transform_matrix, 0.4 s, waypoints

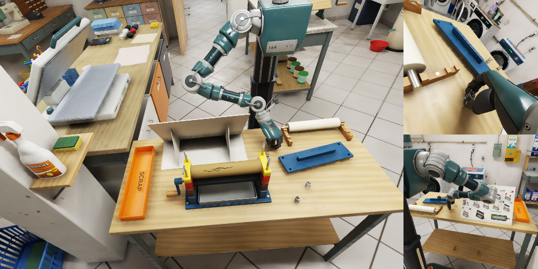R 395 -27 839, 4 3 -100, 82 57 5, 12, tips 16 33 125, 24 61 125, 6 60 126, -10 43 56, -22 42 51. Base. Camera 1090 -277 1630, -70 -10 -71, -4 99 -10
matrix: -0.574 0.818 0.042 0.395 0.819 0.573 0.032 -0.027 0.003 0.053 -0.999 0.839; gripper: 0.012; thumb: 0.016 0.033 0.125; index: 0.024 0.061 0.125; middle: 0.006 0.060 0.126; ring: -0.010 0.043 0.056; little: -0.022 0.042 0.051
base: 0.000 0.000 0.000

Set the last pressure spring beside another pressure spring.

matrix: -0.573 0.819 0.041 0.395 0.820 0.571 0.038 -0.027 0.008 0.055 -0.998 0.839; gripper: 0.029; thumb: 0.016 0.024 0.125; index: 0.024 0.070 0.125; middle: 0.006 0.069 0.126; ring: -0.010 0.042 0.059; little: -0.021 0.039 0.054
base: 0.000 0.000 0.001
